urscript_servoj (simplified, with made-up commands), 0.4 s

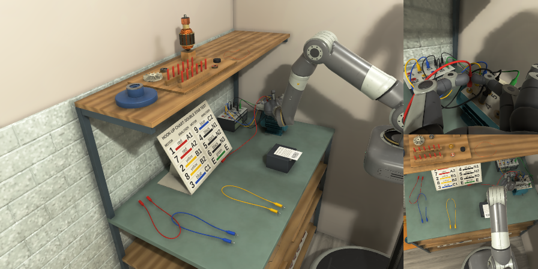R joints 4 54 -12 110 65 -74 101, 699 -334 193, 61 -78 -14, -78 -62 10, 3, tips 0 -15 157, 30 125 156, 0 11 160, -30 122 160. Torso joints 849. Base. Camera 160 1200 910, 47 -73 -49, -86 -51 -6
servoj([0.0621, 0.9412, -0.2104, 1.9180, 1.1384, -1.2989, 1.7552])
rq_move(251)
set_thumb([0.000, -0.015, 0.157])
set_index([0.030, 0.125, 0.156])
set_middle([0.000, 0.011, 0.160])
set_ring([-0.030, 0.122, 0.160])
set_torso([0.849])
set_base([0.000, 0.000, 0.0000])

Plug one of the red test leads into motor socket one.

servoj([0.0687, 0.9624, -0.2117, 1.9023, 1.1330, -1.2994, 1.7648])
rq_move(255)
set_thumb([0.000, 0.001, 0.148])
set_index([0.030, 0.127, 0.156])
set_middle([0.000, -0.016, 0.142])
set_ring([-0.030, 0.126, 0.155])
set_base([0.000, 0.000, 0.0003])
